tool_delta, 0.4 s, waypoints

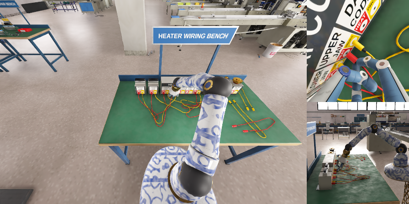R 174 666 677, 1 90 44, 5 44 -89, 13, tips 0 27 99, 6 2 141, -10 1 147. Base. Head 0 49. Camera 711, 0 75 66, 100 0 0

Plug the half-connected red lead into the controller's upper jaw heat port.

R500485502500502503487t500500500i491496494m508497496 B500500500
